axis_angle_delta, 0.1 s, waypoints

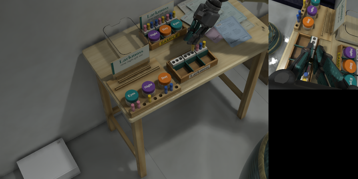R 768 -16 143, -10 56 -82, 99 17 0, 12. Camera -191 521 1324, 56 -16 -81, -35 -93 -6

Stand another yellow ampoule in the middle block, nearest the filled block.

position: 0.0 0.0 -1.0; rotation: 0.24 0.81 -0.53 0.6; gripper: 0.8
